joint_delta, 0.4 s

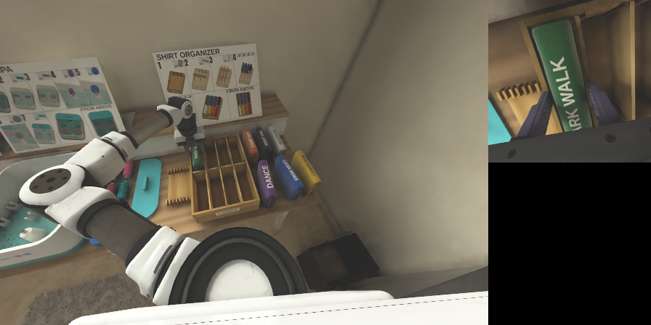R joints -67 95 96 96 86 83 142, 744 175 105, 0 -1 -100, 17 -98 1, 50. Torso joints 638. Base. Camera 245 -5 643, 62 -4 -78, -7 -100 0

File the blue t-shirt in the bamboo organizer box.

R497521478504477519499500 B500500500
